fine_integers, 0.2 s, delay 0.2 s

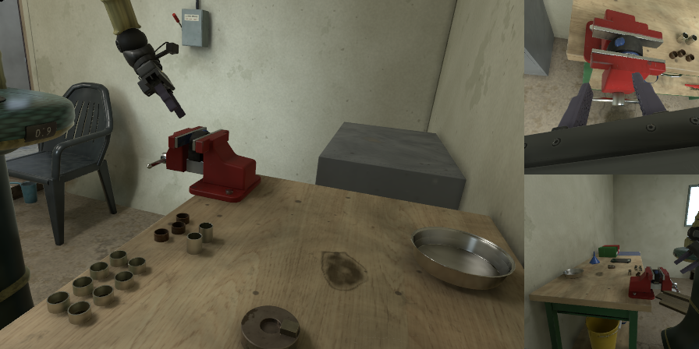R 272 367 164, 70 -17 -69, 18 -90 40, 54. Camera 766 -424 320, -28 90 -33, 94 32 7
27250,36719,16433,25898,4602,10214,5425

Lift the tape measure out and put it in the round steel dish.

30336,33945,18623,28649,2207,8363,7493
